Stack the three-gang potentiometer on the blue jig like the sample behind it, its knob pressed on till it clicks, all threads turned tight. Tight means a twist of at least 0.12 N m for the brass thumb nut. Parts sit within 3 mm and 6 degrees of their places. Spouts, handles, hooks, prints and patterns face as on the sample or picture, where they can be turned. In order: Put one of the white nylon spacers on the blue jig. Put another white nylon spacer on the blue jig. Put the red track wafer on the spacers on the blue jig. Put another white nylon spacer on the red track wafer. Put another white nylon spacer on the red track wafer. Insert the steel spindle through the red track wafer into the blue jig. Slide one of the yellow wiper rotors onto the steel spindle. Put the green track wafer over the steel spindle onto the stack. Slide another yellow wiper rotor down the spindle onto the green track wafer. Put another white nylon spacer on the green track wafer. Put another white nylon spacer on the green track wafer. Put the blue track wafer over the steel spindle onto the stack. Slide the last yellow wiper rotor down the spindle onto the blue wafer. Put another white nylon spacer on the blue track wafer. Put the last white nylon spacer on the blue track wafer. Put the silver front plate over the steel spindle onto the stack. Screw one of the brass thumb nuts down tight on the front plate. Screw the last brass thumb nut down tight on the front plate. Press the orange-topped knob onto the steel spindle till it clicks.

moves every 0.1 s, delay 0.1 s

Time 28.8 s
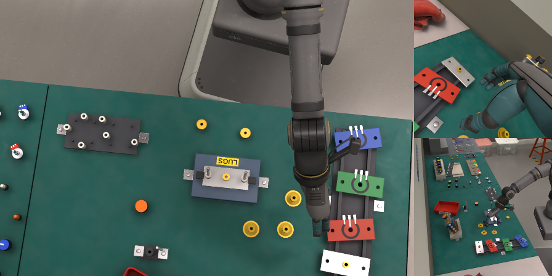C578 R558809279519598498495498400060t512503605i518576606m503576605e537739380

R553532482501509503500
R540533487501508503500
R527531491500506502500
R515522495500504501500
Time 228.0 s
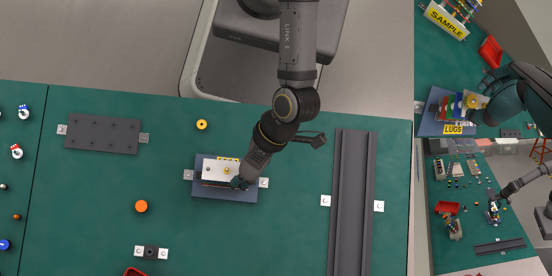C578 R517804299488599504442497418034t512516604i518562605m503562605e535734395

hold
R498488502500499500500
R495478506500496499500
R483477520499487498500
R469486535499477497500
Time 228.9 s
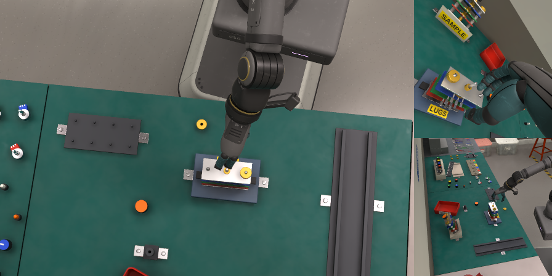C578 R506801313492600500470498405033t512516605i518562605m503562605e523733415

R462552543501464495500
R469558535501465495500
R478558525502469496500
R486552516502475497500
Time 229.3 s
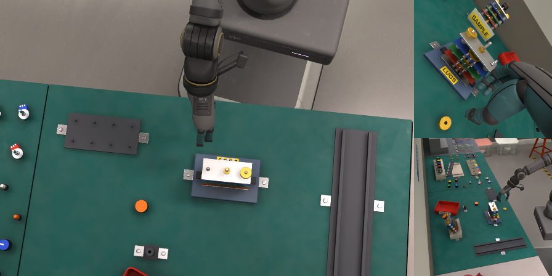C578 R495815326497600498507498400033t512516605i518562605m503562605e504740424

R493537508502483498500
hold
hold
hold
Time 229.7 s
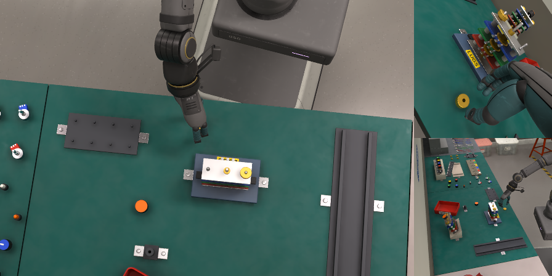C578 R493826329500600499525499403033t512516605i518562605m503562605e494745423

hold
hold
R503503501
R506506502
R508510502
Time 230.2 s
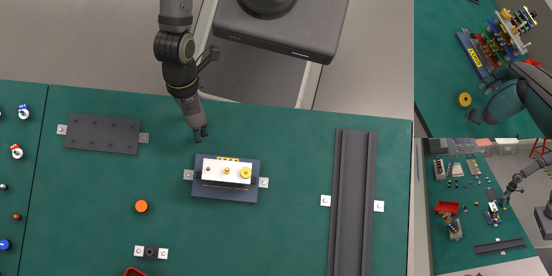C578 R493826329500600500525500403033t512516605i518562605m503562605e494745423

R506511502
R504512501
R502511500
R501509500
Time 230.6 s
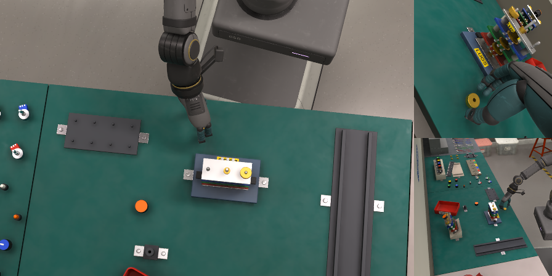C578 R495830330500600500525500403033t512516605i518562605m503562605e494745423

R500507500
hold
hold
hold
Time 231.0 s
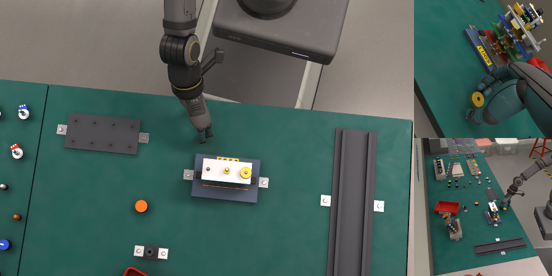C578 R495832330500600500525500403033t512516605i518562605m503562605e493745421

hold
Rt500504500i500498500m500497500
Rt500506500i500496500m500495500
Rt500506500
Rt500506500i500496500m500495500
Rt500505500i500496500m500495500
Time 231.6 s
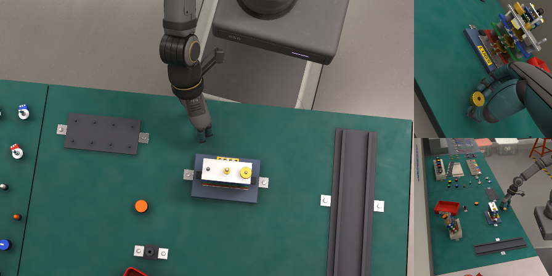C578 R495832330500600500525500403024t513521605i518558605m503558605e493745421

Rt500505500i500496500m500495500
Rt500505500i500496500m500495500
Rt500503499i500499500m500499500
Rt500507498i500498499m501499499
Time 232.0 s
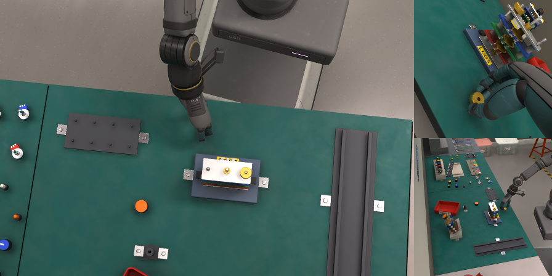C578 R495832330500600500525500403018t513524605i518555605m503554606e493745421

Rt501511496i500495498m501498498
R500499499t501512496i500494498m500496498
R500493499500499500500i499493498m500495498
R500483498500498500500
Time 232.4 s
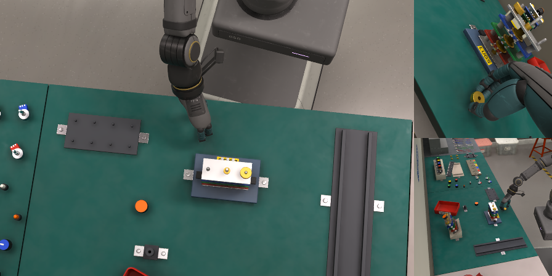C578 R495832330500600500525500403016t513526604i518556605m503555605e493745421

R500470495500495500500
R500458489500492500500
R500449480500489500500
R501445470500487500500
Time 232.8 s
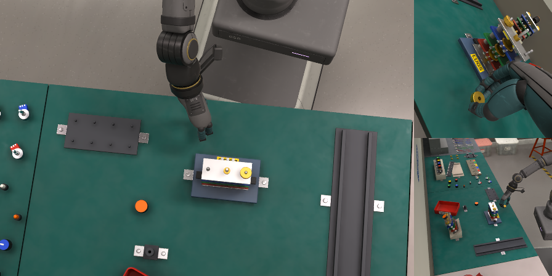C578 R495821327500600500531500405016t513526604i517556605m503555605e494745423

R502446461500486500500
R502449453500486500500
R502454449500486500500
R502461447500486500500
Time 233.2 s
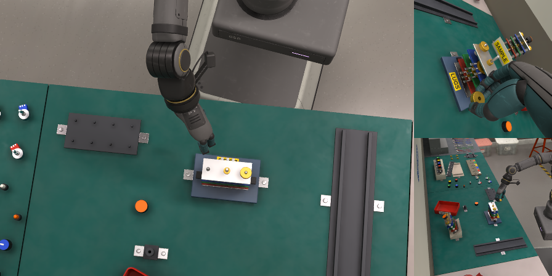C578 R495807317500600500543500410016t513526604i517556605m503555605e492746417

R502470451500488500500
R502480457500490500500
R502489471
R501495483
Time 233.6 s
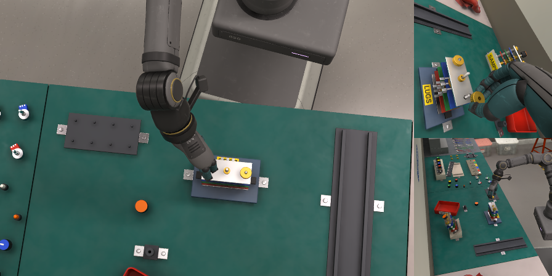C578 R496798301500600500555500416016t513526604i517556605m503555605e487750399

hold
hold
hold
hold
R503503503499500500500
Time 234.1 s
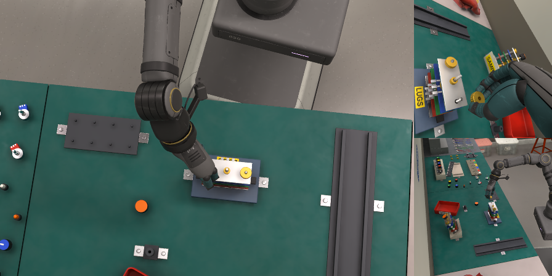C578 R496798300500600500556500417016t513526604i517556605m503555605e487751398

R506506505498500499500
R507508506t500510497
R506509506
R504509504
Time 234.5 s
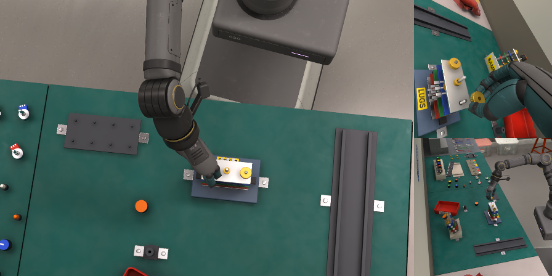C578 R497800301501600498556498417016t513526604i517556605m503555605e487750400

R502509502
R501508501
R500506500
R500506500
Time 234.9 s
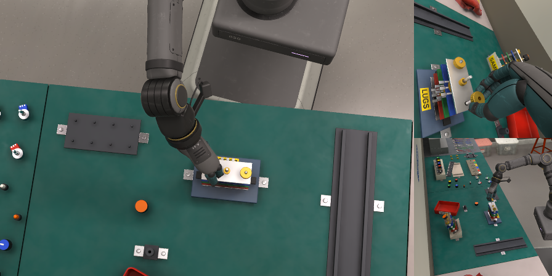C578 R498802302501600498556498417016t513526604i517556605m503555605e487750400

R500506500
R500508500
R500508500
R500509500
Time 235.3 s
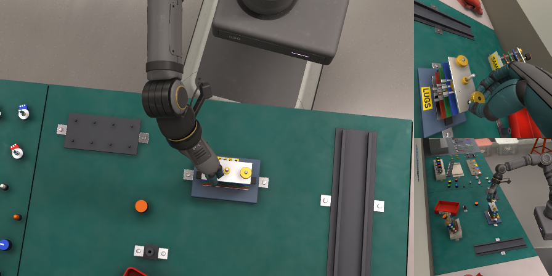C578 R498804302501600498556498417016t513526604i517556605m503555605e486751400

R500508500499503500500
R500505500500519500500
R501503499500538500500
R501501499500554500500
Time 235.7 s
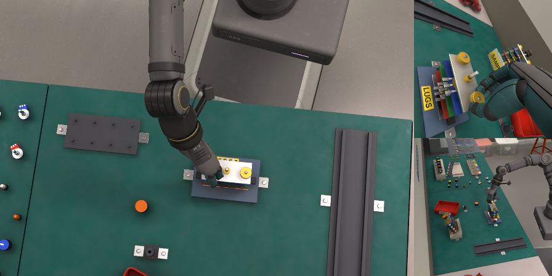C578 R498806302501600498544498410016t512526604i517556605m503555605e489748402

R501501500500560500500
R500500500499547500500
R500500500499529500500
hold
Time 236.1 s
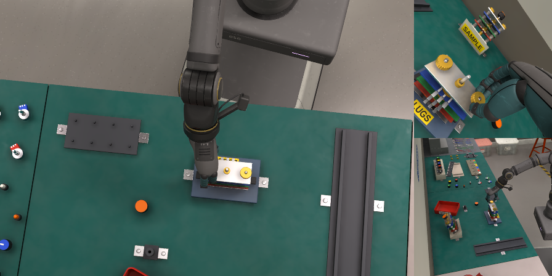C578 R499806302499600498494498400016t512526604i517555605m503555605e511736402

hold
hold
hold
R499500499502500500500t501507498i500495499m500496499
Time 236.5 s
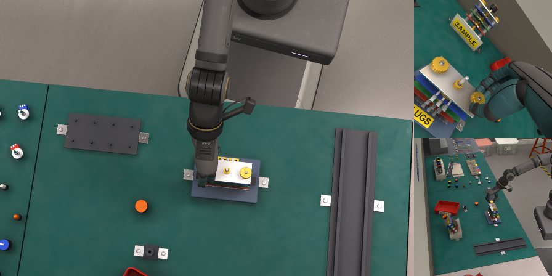C578 R499806301499600498490497401016t512526604i517555605m503555605e513735402

R499500499503500499500t500502500i500498500m500499500
R499500496t500499500i500501500m500501500
R498500494t500499500i500501500
R498500492t500499500i500502500m500502500
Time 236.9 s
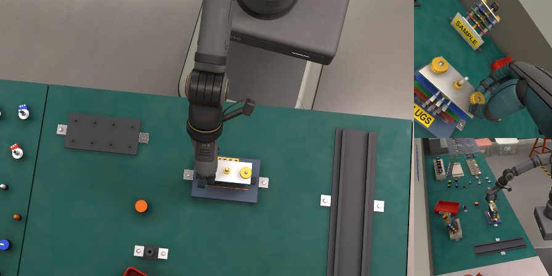C578 R499806301500600500489500401019t512524605i518556605m503555605e512735401

R498500490t500499500i500503500m500503500
R498499489t500496499i500506500m500506500
R498500488t501490499i500512500m500511500
R498500491t501486498i500516500m500515500
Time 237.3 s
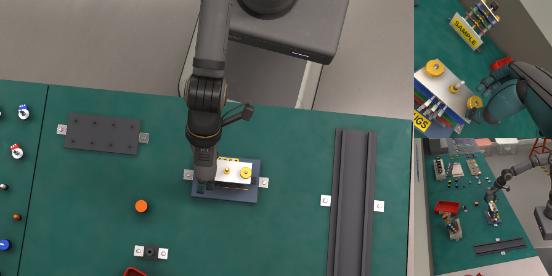C578 R498806299500600500490500401032t512515605i518560605m503560605e510736399

Rt501484498i500515500m500514500
Rt500487499i500508500
Rt500496500
Rt500503501
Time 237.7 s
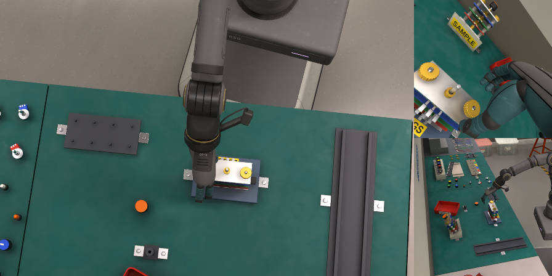C578 R498806297500600500490500401065t513498603i518576605m503575605e509737398

hold
R500500499
R502500496
R505500491
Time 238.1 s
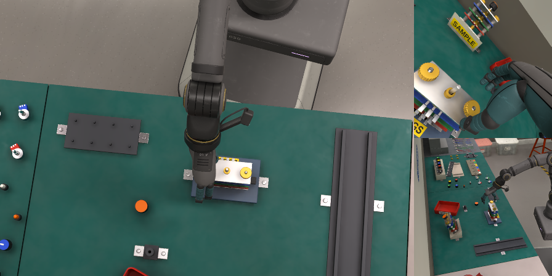C578 R498806297500600500490500401060t513502604i518576605m503575605e509737397

R509500485
R510500481
R505500477
R496500476t500505501
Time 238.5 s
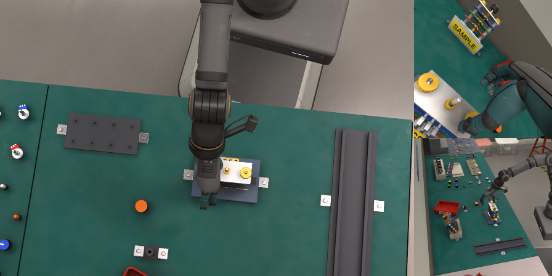C578 R501806292500600500490500401064t514499604i518576605m503575605e508738393

R485500482
R477500491t497506501
R476500505t495505500
R481501516t493502499
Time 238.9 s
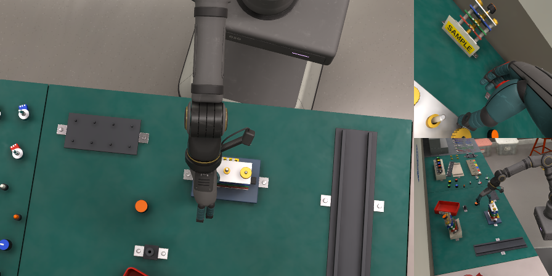C578 R497806288500600500489500401058t516505605i518576605m503575605e505741390

R494500522
R507500522t497497499
R517500514t499496500
R523500504t502494500
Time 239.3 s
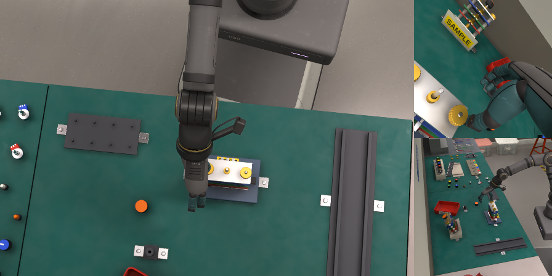C578 R495806294500600500490500401055t506507604i518576605m503575605e506739395

R521500490t505494501
R515500480t509497501
R502500476t510503501
R489501478t507508501
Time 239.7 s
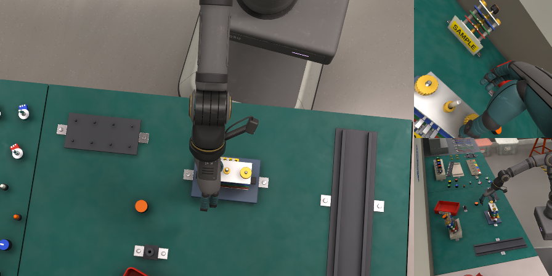C578 R501806291500600500490500401067t514495604i518576605m503575605e506739393

R479501489t502509501
R476500500t498507500
R480501513t494505500e499497510
R489501521t492501500e506492517
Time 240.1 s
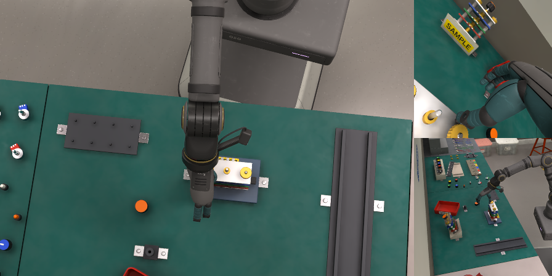C578 R495806289500600500489500401054t519509604i518576605m503575605e503741391

R503501522t492497500
R514502518t493491500
R522501506t498488500
R523501495t503487500
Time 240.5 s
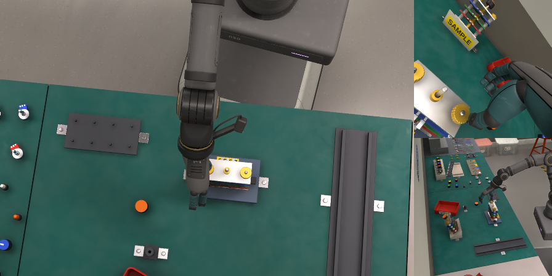C578 R496807295500600500490500401055t504507604i518576605m503575605e507738395

R517500483t509491500
R507500477t511498501
R493500477t510504501
R481500484t504507501
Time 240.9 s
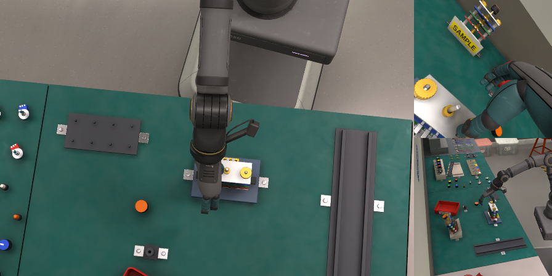C578 R500807290500600500490500401067t516495604i518576605m503575605e506740391

R476500498t500507501
R477500510t495507501
R486501519t491505500
R497502523t488499500
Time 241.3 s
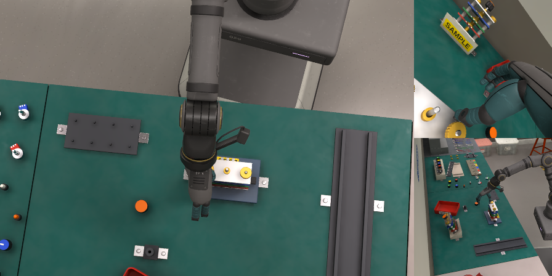C578 R495806290500600500489500401051t521512605i518576605m503575605e504741392

R511502520t489492499
R520502512t493485500
R523502498t498483500
R520501486t506484500
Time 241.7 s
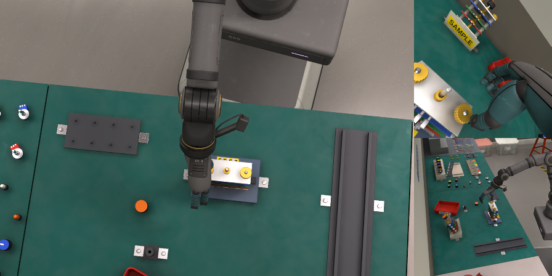C578 R497807295500600500490500401059t502504603i518576605m503575605e507738395

R509500478t510492500
R497500476t512500501
R484500482t509507501
R477500493t502510501
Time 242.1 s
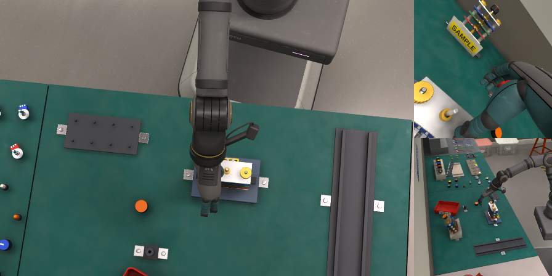C578 R499807289500600501490501401071t519492603i518576605m503575605e505740391

R477500506t497511501
R483500516t493511501
R493500520t489511501
R502500520t484509502e514489517
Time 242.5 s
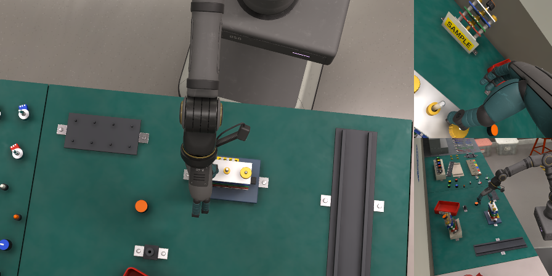C578 R496807292501600500489500401060t532503603i518576605m503575605e504740393

R507501517t481505502
R509501515t479500501
R505500518t480495500
R501500522t481492500
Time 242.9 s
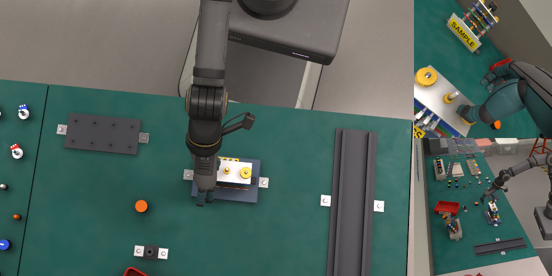C578 R499807296500600500489500401052t520511604i518576605m503575605e509737397

R498499519t480493498
Rt494495500
R500500505t504497500
Rt509499501
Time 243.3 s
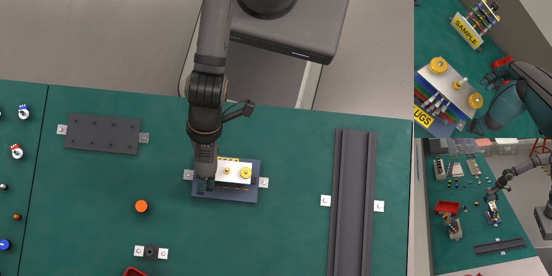C578 R499807301500600500489500401059t504504604i518576605m503575605e511736401

hold
hold
R501500500498490507500t502503500i500497500m500497500
R501500500496480513500t501509500i500491500m500492500
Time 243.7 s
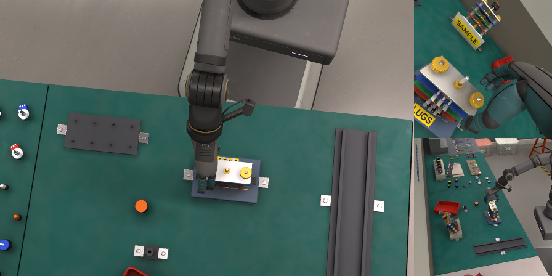C578 R499807301500600500490500401060t512503604i518576605m503575605e512735401

R501500501496472513500t501513500i500488500m500488500
R500499501497468509500t500512500i500488500m500488500
R499499501498467504500t500511500i500488500m500488500
R498499501499467501500t500510500i500488500m500488500
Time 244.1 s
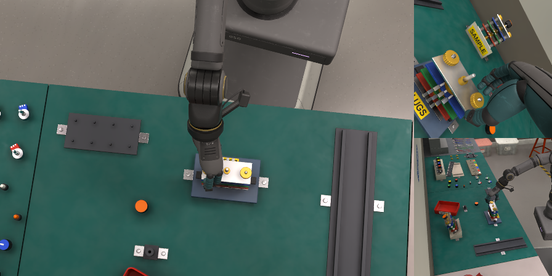C578 R499807302489599495521497402032t513517604i518561605m503561605e503739404

R498500501500467500500t500509500i500489500m500489500
R498501501500467500500t500508500i500495500m500494500
R498502501500466500500t500503500i500500499m501499499
R498503501500468499500t500503499i500494498m501496498
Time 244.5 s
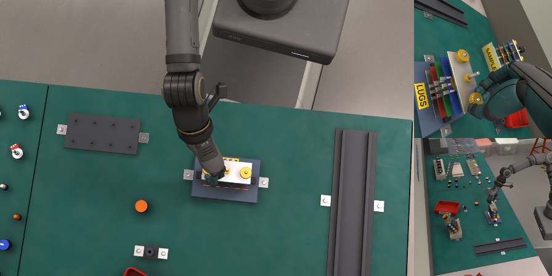C578 R499806302491599491553497415018t513524605i518555606m503554606e488748404

R499503500500476499500t501514495i499487496m501492497
R499502500t502523490i499480493m500489495
Rt503526488i499479492m500488495
R499501501500500500500
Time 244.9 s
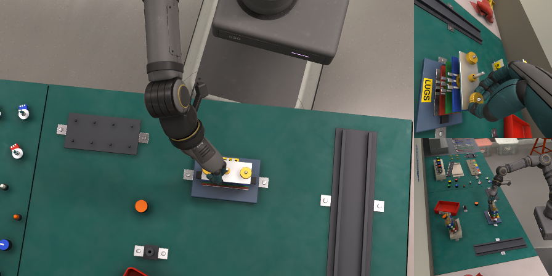C578 R498807302494599489569496428014t513526604i519553605m503552605e482755402

R499502501500511500500t502525489
R500502501500521500500i496482492
R500503501501530500500t503524490
R499502501501535500500t504523490i496484493m501490496
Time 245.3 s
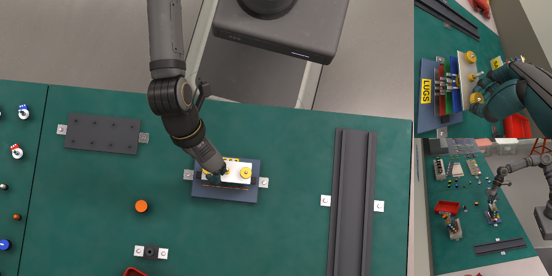C578 R499807302493599489561496421014t512526604i520552605m502553605e484753403

R498502502501538500500t504522491i497484494
R498502502500539500500t504521492
R498501503500539500500t504520492
R498501503500539500500t503519493m502490496
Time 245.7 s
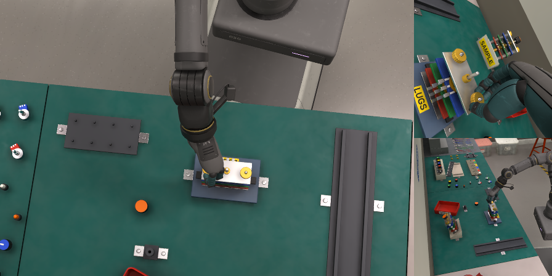C578 R499807302489599493524496403014t513526603i517554606m502553605e501740405

R499501504501539500500
R499501504501539500500
R500501504501539500500
R500501504500539500500
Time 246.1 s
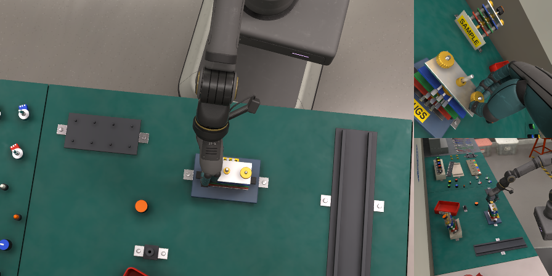C578 R499807302488599498491497400015t514527603i517555606m503554606e516734402

R500501504500539500500
R500501504500539500500t502518493i499480492m501487495
R500501503500539501500i499479492
R500502503500540501500t502518493i499477491m500486494
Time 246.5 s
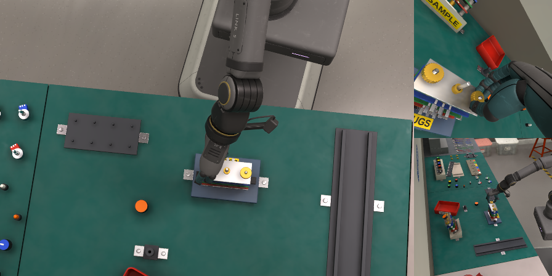C578 R499807302489599503454498411015t513529603i518556606m504555606e523733399

R501502502500540501500t502520491i499478492m500487495e479509477
R501503502499538501500t502521491e476512475
R501502503499528501500
hold
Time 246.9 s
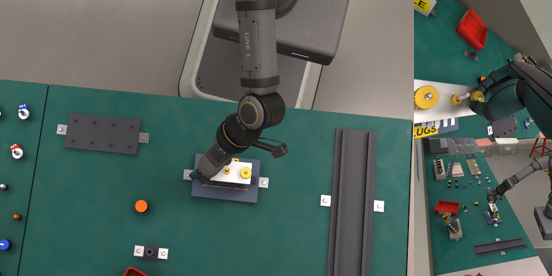C578 R499807301490599507424497435014t514529603i517556606m502555606e518735393

R501502504500509500500
hold
hold
hold
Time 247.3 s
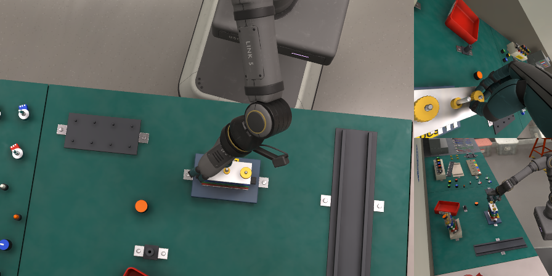C578 R499807301490599508418496443014t514529603i517556606m503555606e515737390

R499501501t501516494i500483495m501491497
R498501498501500499500t500505498i500494499m500497499
R498500498t500499500i500501500m500501500
Rt500499500i499502500
Rt500499500i499503500m500502500
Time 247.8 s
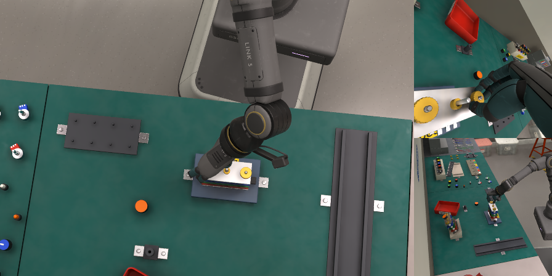C578 R499807301490599509418497443017t513526603i518557606m502556606e514738389

R499501499499498500500t500499500i499503500m500503500
R499500500499487500500t500495500i500506500m500506500
R499500500499475500500t500491500i500508499m501506499
R499500501500465500500t500491500
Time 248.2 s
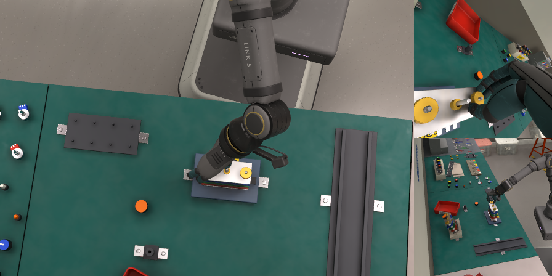C578 R499807301490599508421496438024t513523604i517560606m502560606e514737391

R500499501500460500500t499494501
R500499501500457500500i500499500
R500499501500456500500t500499501i500497500
R499499501499456500500t500501500m500499500
